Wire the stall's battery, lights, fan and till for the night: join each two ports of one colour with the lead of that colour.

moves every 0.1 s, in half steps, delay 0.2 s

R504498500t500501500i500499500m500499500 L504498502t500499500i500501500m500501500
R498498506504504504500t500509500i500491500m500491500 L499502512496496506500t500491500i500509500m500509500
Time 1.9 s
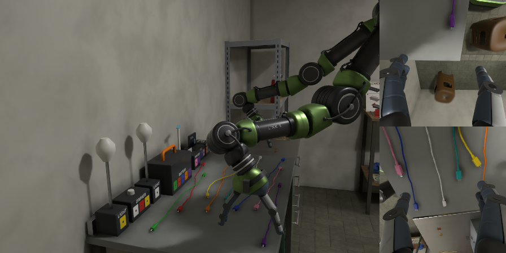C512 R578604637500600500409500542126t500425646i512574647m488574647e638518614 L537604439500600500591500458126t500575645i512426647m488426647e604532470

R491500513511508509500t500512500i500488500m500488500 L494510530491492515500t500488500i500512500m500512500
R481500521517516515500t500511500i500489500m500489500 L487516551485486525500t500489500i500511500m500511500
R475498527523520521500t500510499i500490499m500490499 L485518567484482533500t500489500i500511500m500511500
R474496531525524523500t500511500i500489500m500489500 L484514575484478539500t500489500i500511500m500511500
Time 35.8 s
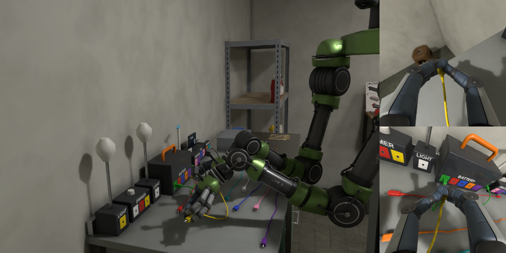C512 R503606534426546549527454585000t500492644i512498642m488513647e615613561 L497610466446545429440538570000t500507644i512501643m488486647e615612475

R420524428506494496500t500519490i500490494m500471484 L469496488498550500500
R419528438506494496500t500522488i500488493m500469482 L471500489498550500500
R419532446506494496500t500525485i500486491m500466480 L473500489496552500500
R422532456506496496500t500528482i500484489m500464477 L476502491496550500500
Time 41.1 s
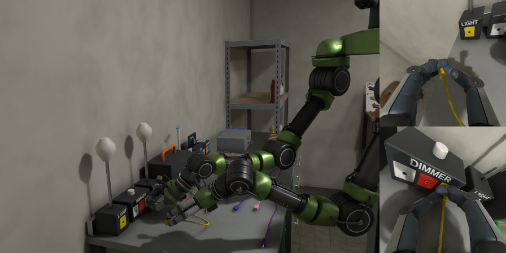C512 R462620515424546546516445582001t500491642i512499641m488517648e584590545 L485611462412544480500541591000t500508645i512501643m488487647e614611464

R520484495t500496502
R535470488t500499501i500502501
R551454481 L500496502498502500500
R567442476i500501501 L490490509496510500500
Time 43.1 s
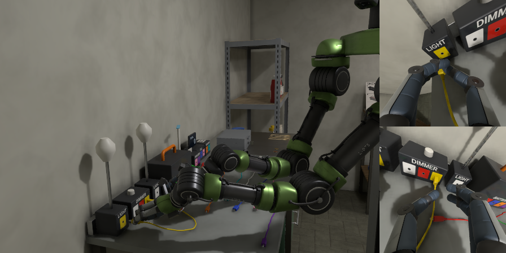C512 R480611512422543546525454585014t500484645i512515647m488515647e598601547 L457618478412546514540555573000t500508644i512505641m488487647e585593463

hold
Lt500488495
hold
hold
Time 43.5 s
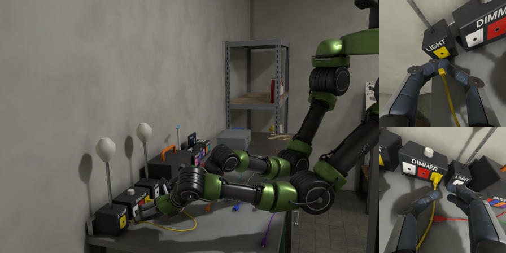C512 R480611512422543546525454585014t500484645i512515647m488515647e598601547 L457618478412546514540555573000t500509645i512503642m488488646e585593463

L492502506500504500500
L485508513500508500500
L479508515
L479508513
L483504511
R502498502 L486500509
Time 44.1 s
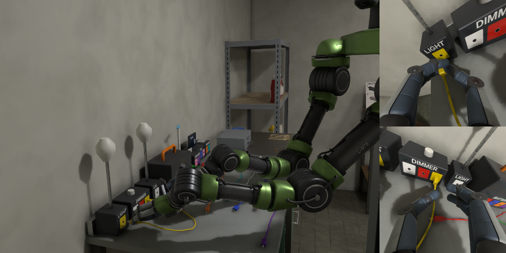C512 R480611512422543546525454585014t500484645i512515647m488515647e598601547 L455619479413546516542555572000t500509645i512503642m488488646e583591463

L490500507
L490498505
L490498505
L488500507
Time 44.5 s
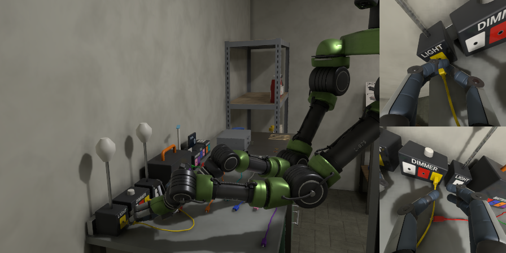C512 R480611512422543546525454585014t500484645i512515647m488515647e598601547 L453620481413546517543555572000t500509645i512503642m488488646e580588463

L486500507
L482500507t500485493i500504498
L480500507t500481490i500507496m500526486
L476500507t500478488i500510494m500529484
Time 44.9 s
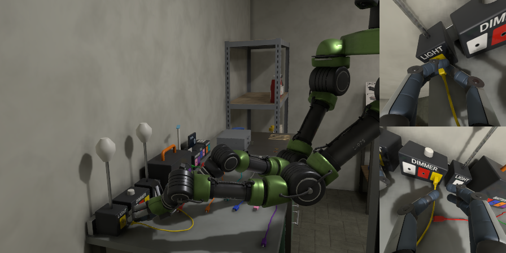C512 R480610512422543546525454585014t500484645i512515647m488515647e598601547 L451620481413546517543555572000t500509645i512503642m488488646e579586463

L474500509t500475485i500512492m500531481
L473500511t500472483i500514490m500534479
L479500511t500467476i500516489m500532483
Lm500533483
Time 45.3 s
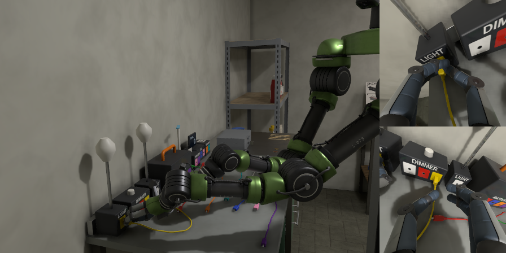C512 R480610512422543546525454585014t500484645i512515647m488515647e598601547 L449620481413546516543555572000t500508644i512505641m488488646e576583464

hold
hold
hold
hold
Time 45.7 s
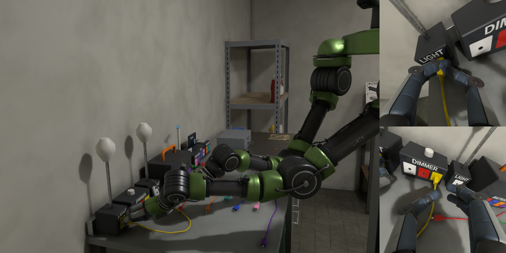C512 R480610512422543546525454585014t500484645i512515647m488515647e598601547 L448621482413547516543555572000t500505642i512506640m488486646e575582464

L490496503t500477485i500511493m500527488
L498496498t500492496i500504498m500510497
L500496496t500501500i500499500m500499500
L498496498t500501500i500498500m500498500
L498496498t500501500i500497500m500497500
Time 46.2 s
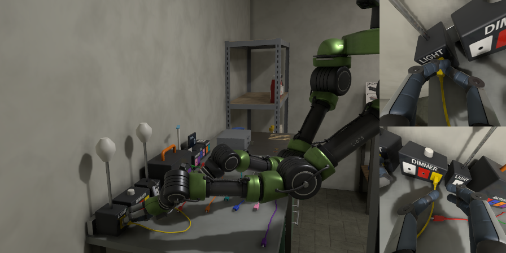C512 R480610512422543546525454585014t500484645i512515647m488515647e597601547 L448621482413546516543555572000t500506642i512505640m488486647e576583464

Lt500499499
L504494496
L506494496t500500501i500492503m500501500
L510490493t500504502i500486505m500502500
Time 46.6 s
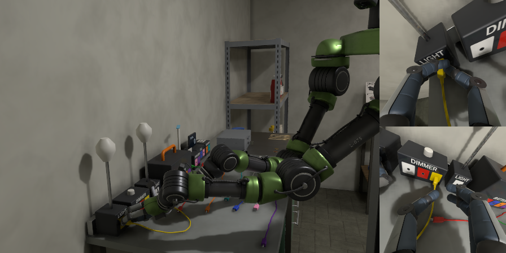C512 R479611513422543546525454585014t500484645i512515647m488515647e598601547 L448621482413546517543555572000t500509642i512504640m488483647e576583464

L520482491t500504502i500486505
L539468484t500504501i500487504
L563454477t500501501m500501500
L579442472i500498501
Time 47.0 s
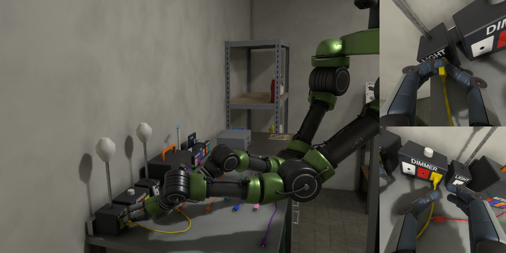C512 R480611512422543546525454585014t500484645i512515647m488515647e598601547 L449620481413546517543555572007t500513644i512494643m488484647e577584463

L583438472
L563452479t500501500i500500501
Li500499501
L516488497i500498501
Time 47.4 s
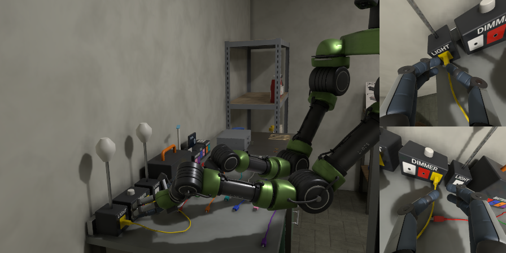C512 R480611512422543546525454585014t500484645i512515647m488515647e598601547 L459612477413546517543555572011t500514645i512487645m488485647e585593462

hold
L502496502
hold
hold
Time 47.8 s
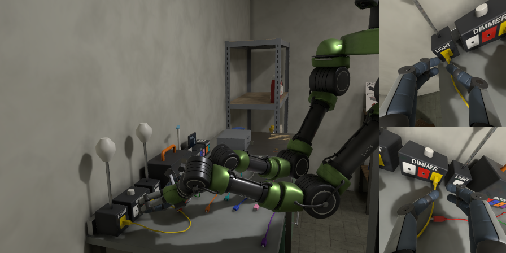C512 R480611512422543546525454585014t500484645i512515647m488515647e598601547 L463609475413546517543555572013t500515645i512486646m488485647e588595461

hold
hold
L502496502
hold
L502496502
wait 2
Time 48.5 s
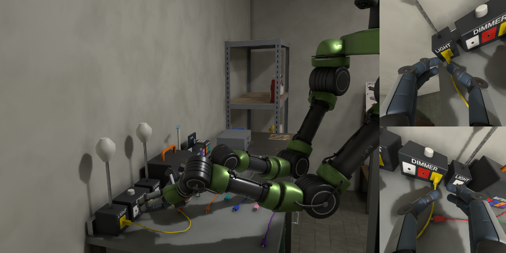C512 R480611512422543546525454585014t500484645i512515647m488515647e598601547 L463609475413546517543555572013t500516645i512486647m488485647e588595461

B497498495
B489491481
B479481462
B470474448
B467473444
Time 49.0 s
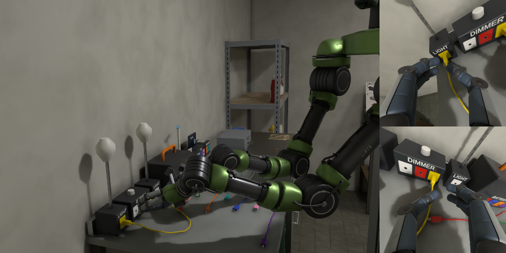C512 R480611516423543548527454585014t500484645i512515647m488515647e600601550 L463609479413546519544555571013t500516645i512486647m488485647e588595464

B470476450
R502498494500500500500 B480483465
B492493484
hold
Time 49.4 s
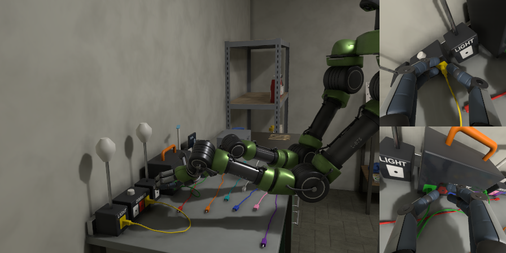C512 R495610558431543558539455580014t500484645i512515647m488515647e617601571 L473608524417546531554556563013t500516645i512486647m488485647e593596487

R492506492
hold
hold
hold
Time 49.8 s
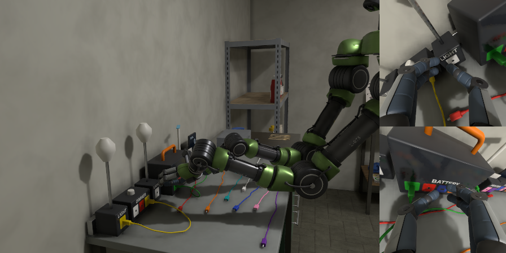C512 R496611562433543560541454579014t500484645i512515647m488515647e620601574 L473609528418546533556555562013t500516645i512486647m488485647e593595491

hold
hold
R498500498
hold
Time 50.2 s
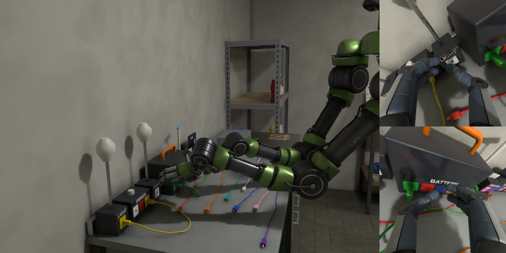C512 R498610563433543560541454579014t500484645i512515647m488515647e620601574 L474608530418546533556555562013t500516645i512486647m488485647e593595491

hold
hold
hold
R502498504t500499500i500501500m500501500 L502498502500498500500t500501500i500499500m500499500
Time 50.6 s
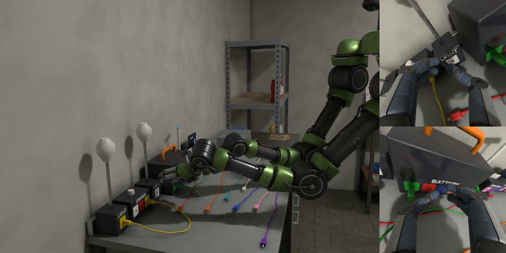C512 R497611563433543560541454579014t500484645i512515647m488515647e620601574 L474609529418546534556555562013t500516645i512486647m488485647e593595491

R507496516t500495500i500505500m500504500 L504496500502488500500t500504500i500496500m500496500
R512492531498500500500 L508494500504476502500
R518490547496500502500 L512494497506462502500
R523490559m500502500 L516494497506454504500i500498500m500499500
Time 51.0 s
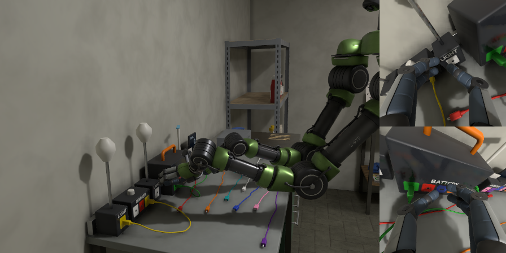C512 R497610563433543560541454579016t500483645i512516647m488516647e620601574 L474609529417546532555555563015t500517645i512485647m488484647e594596491

R525492565496502502500 L518492495506450504500
R526494569496502502500 L520494493508448504500
R526496573 L520496491508448504500
R528498573 L520498491508448504500
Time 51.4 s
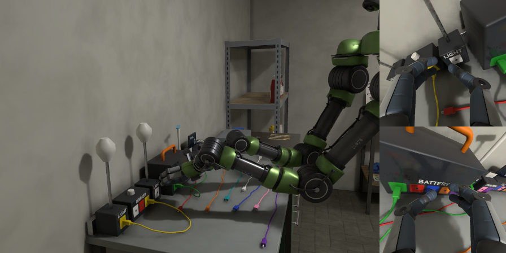C512 R500609571433544560542456580023t500480645i512520647m488519647e623604578 L475608528412544515540553575021t500519645i512482647m488481647e599600494

R528498573498500500500 L519500489508448504500
R528500575496502500500 L521500489508446504500
R528500573 L521502489508446504500
R528502573496502502500 L521504487506448504500
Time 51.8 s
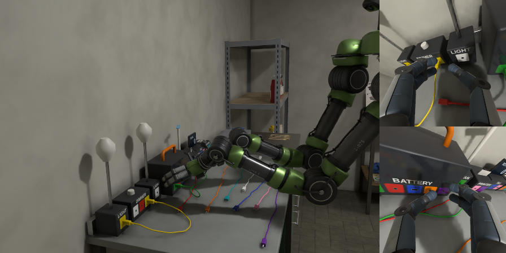C512 R504609582433544559542457580023t500479645i512520647m488520647e627607583 L478608526410543492516550585021t500519645i512481647m488481647e605603497

R528502573 L521504487506448504500
R528504573 L521506487508448504500
R526504573498500502500 L521508487508448504500
R526506573 L519510487508446504500
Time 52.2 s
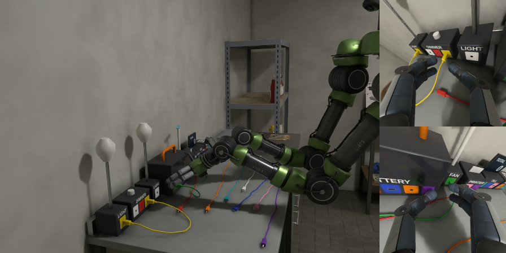C512 R508610593433545559543459581023t500479645i512520647m488520647e632610588 L481608523415542469491547588021t500520645i512481647m488481647e608604500

R526508573496500502500 L519512487508446504500
R528512571 L517512487508446504500
R528514569496502500500 L517516489508448504500
R526514567 L515518489508448502500
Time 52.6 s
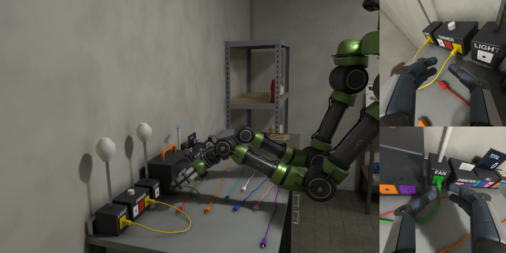C512 R511611605432545558543461581023t500479645i512520647m488520647e636612592 L484610521426543448466543583021t500519645i512481647m488481647e608604504

R523516561498502500500 L514520491508448502500
R521518555498502502500 L511520489508450502500
R518520547496502502500 L510518491506454504500
R516520539 L508516494506460504500
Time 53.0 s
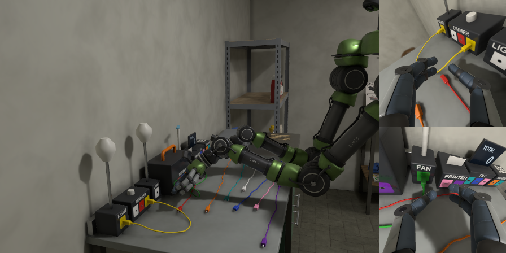C512 R515613615433546558544462582023t500479645i512520647m488520647e640613595 L486613519443545431443539572021t500520645i512481647m488481647e605600508

R511512527 L506510496504472502500
hold
hold
hold
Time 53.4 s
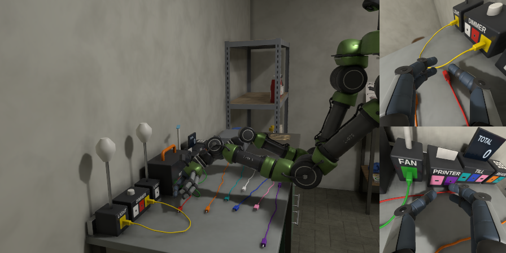C512 R517616622433547557545464582023t500479645i512520647m488520647e643614597 L488616518459546421428536559021t500520645i512481647m488481647e600596512

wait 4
R502498496 L502500498
hold
hold
hold
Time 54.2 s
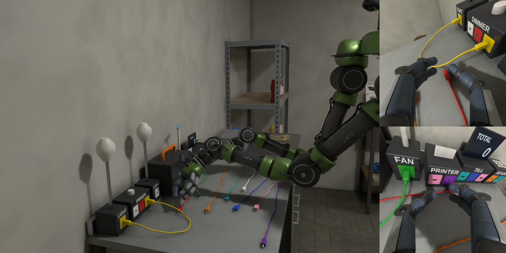C512 R517617623433547557545464582023t500479645i512520647m488520647e644614597 L488616517461547420426536557021t500520645i512481647m488481647e599595513

hold
L500520496
L498542496
L498552496
L500548496i500501500m500501500
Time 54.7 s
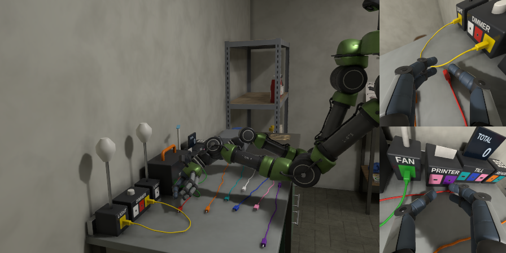C512 R517617622433547557545464582023t500479645i512520647m488520647e644614597 L488617517461547420426536557021t500520645i512481647m488481647e599595513

L502536498t500496499i500503499m500504499
L502524498t500497500i500503500m500504500
L502516500t500496500i500505500m500505500
Lt500497500m500505500
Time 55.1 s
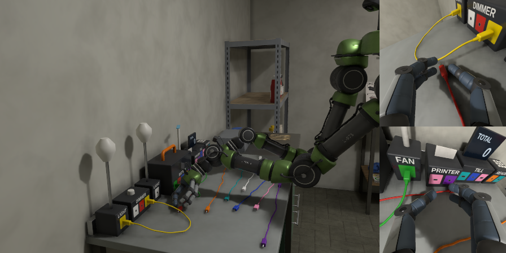C512 R517617622433547557545464582023t500479645i512520647m488520647e644614597 L487625517461547420426536557020t500519645i512482646m488482647e600595512

L502506500t500496500i500505500m500505500
L502506500t500496501i500505500m500505500
L504504500t500501501i500505500m500501500
L504502502i500505500m500500499
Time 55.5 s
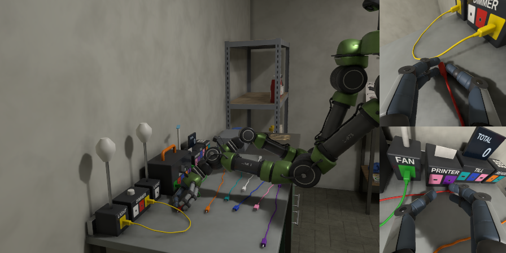C512 R517617622433547557545464582023t500479645i512520647m488520647e644614597 L487627517461547420426536557010t500514645i512487647m488488647e600595512

L504500502i500505500
L504496502t500499500i500503500m500502499
L508492502500502500500t500484493i500511495m500514495
L514486503t500471483i500520488m500525488
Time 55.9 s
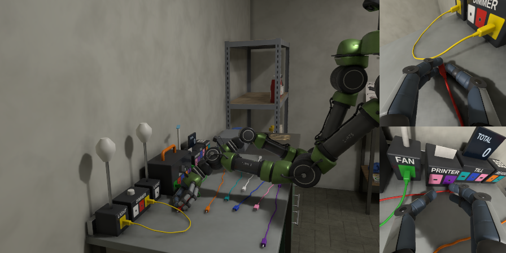C512 R517617622433547557545464582023t500479645i512520647m488520647e644614597 L487627517461546420426536557007t500513645i512492647m488487647e600595513

L526476507500506500500t500471481i500520487m500527486
L543468514500508500500t500481489i500511494m500526488
L565464519500512500500t500489495i500505498m500523490
L585462524500514500500t500491497i500503499m500522491
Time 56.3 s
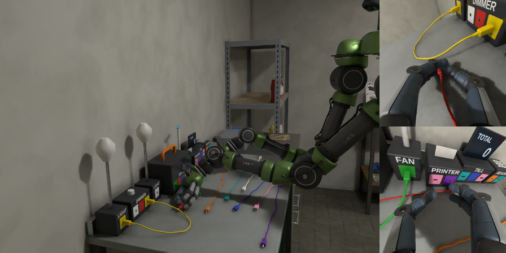C512 R517617622433547557545464582023t500479645i512520647m488520647e644614597 L489625518460546421427536558000t500506642i512502642m488486647e601597512

L605464525500516500500t500488495i500506497m500523489
L622464526500518500500t500483492i500509495m500526487
L630462527498520500500t500479488i500512493m500528485
L634462529498522500500t500476485i500514491m500531482
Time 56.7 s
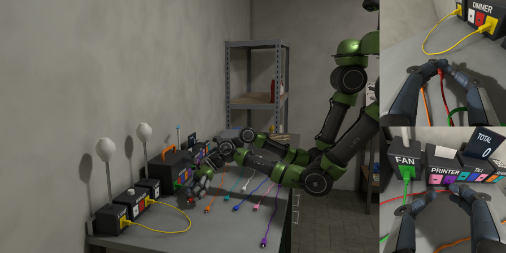C512 R517617622433547557545464582023t500479645i512520647m488520647e644614597 L500620522455547424431536563000t500508643i512501643m488487648e611604510

L634460531498522500500t500474483i500516490m500534480
L632460533500520500500t500472480i500518488m500537477
L630458535500520500500t500472481
L630458535500520500500
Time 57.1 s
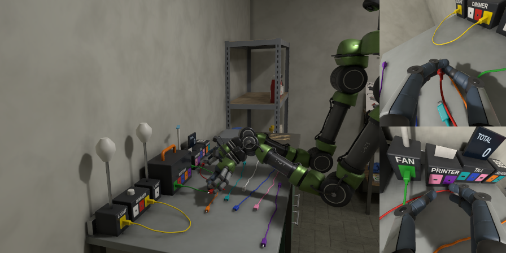C512 R517617622433547557545464582023t500479645i512520647m488520647e644614597 L520614527446546430439536571000t500506642i512503642m488486648e626612505

L630458537500520500500t500473482
L630458537498520500500
L630458537500520500500
L630458537500520500500m500538476
